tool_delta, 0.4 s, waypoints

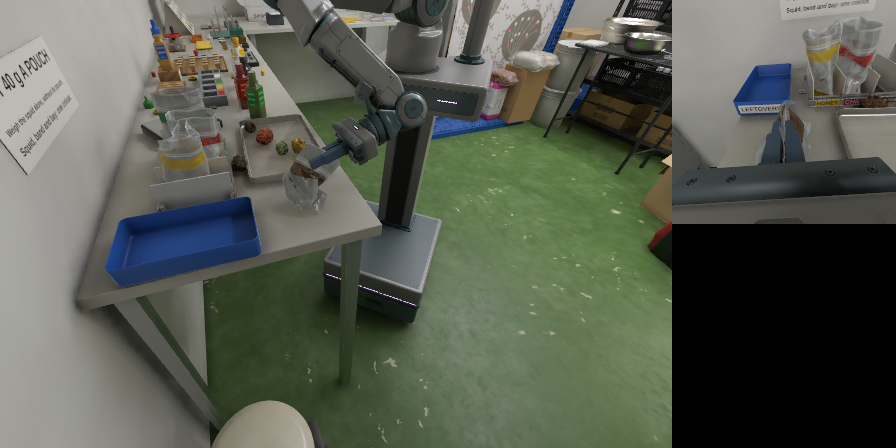R -43 319 557, -87 31 -39, -40 1 91, 3. Base. Camera 1236, 0 66 75, 100 0 0

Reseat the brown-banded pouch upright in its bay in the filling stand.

R500500500500500500501 B500500500
